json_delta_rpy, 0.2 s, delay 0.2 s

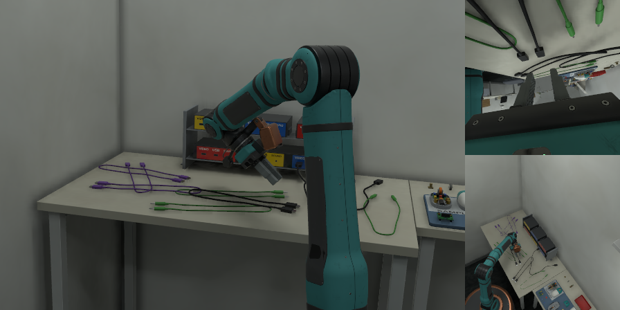R 548 216 78, -13 -76 -64, 99 -17 0, 29. Camera -1082 0 565, 95 20 -25, 21 -98 4

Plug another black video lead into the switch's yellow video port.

{"arm": {"position": {"x": -1.7, "y": -9.5, "z": -19.6}, "rotation": {"roll": 0.0, "pitch": 0.0, "yaw": -0.2}}}
